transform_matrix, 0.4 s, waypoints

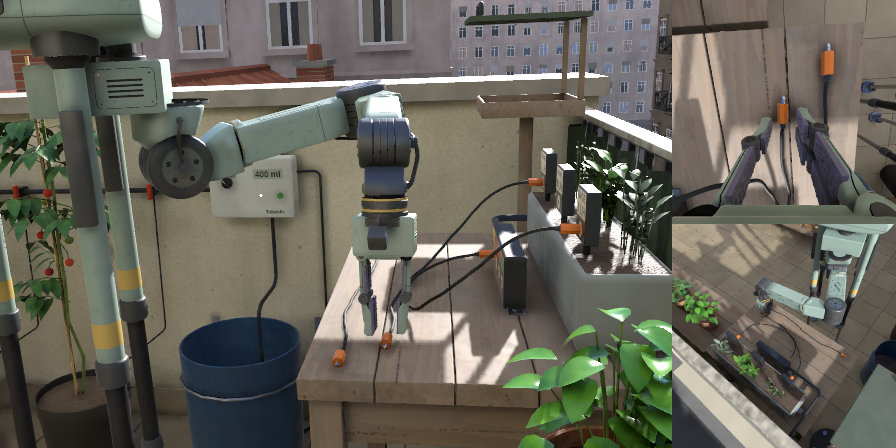R 516 -325 33, -4 -12 -99, -93 36 -1, 30. Base. Camera 315 -1188 401, 15 96 -25, 99 -17 -4
matrix: -0.361 -0.932 -0.040 0.516 -0.924 0.363 -0.124 -0.325 0.130 -0.008 -0.991 0.033; gripper: 0.030
base: 0.000 0.000 0.000

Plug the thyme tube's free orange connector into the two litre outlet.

matrix: -0.370 -0.928 -0.040 0.516 -0.923 0.372 -0.098 -0.329 0.106 0.000 -0.994 0.020; gripper: 0.000
